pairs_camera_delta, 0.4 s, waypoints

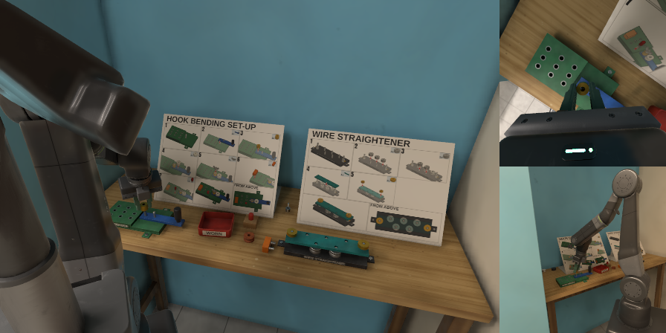R -326 117 980, -15 68 72, 90 -21 38, 22. Base. Camera 659, 1 -87 -50

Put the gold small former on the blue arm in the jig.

position x=+0 y=+8 z=+5 grip=-22 | base forward=+0 left=+0 turn_left=+0.0
